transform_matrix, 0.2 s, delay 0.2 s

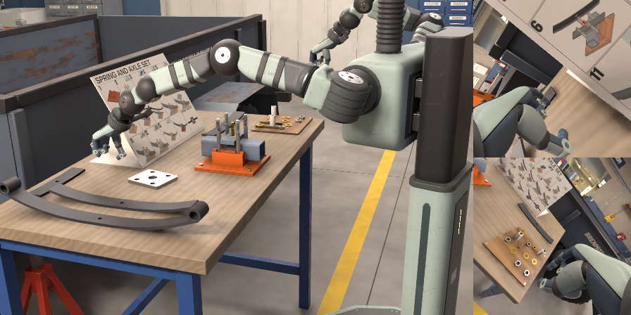R 438 -376 991, 0 2 -100, 96 26 0, 10, tips 12 23 105, 12 56 106, 6 36 62, -9 34 55. L 701 375 853, 2 1 -100, -97 -26 -3, 34, tips 13 -7 93, 13 -71 93, 5 -36 62, -8 -34 56. Base. Camera -488 1386 1388, 56 -76 -34, -81 -58 -3
right matrix: -0.263 0.965 0.000 0.438 0.965 0.263 0.019 -0.376 0.019 0.005 -1.000 0.991; gripper: 0.010; thumb: 0.012 0.023 0.105; index: 0.012 0.056 0.106; middle: 0.006 0.036 0.062; ring: -0.009 0.034 0.055
left matrix: 0.257 -0.966 0.024 0.701 -0.966 -0.257 0.012 0.375 -0.005 -0.026 -1.000 0.853; gripper: 0.034; thumb: 0.013 -0.007 0.093; index: 0.013 -0.071 0.093; middle: 0.005 -0.036 0.062; ring: -0.008 -0.034 0.056
base: 0.000 0.000 0.000

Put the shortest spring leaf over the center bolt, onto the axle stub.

right matrix: -0.263 0.965 -0.004 0.440 0.965 0.263 0.015 -0.371 0.015 0.000 -1.000 0.992; gripper: 0.011; thumb: 0.013 0.023 0.105; index: 0.012 0.055 0.105
left matrix: 0.258 -0.966 0.020 0.704 -0.966 -0.258 0.008 0.379 -0.003 -0.021 -1.000 0.848
base: 0.055 0.081 -0.003
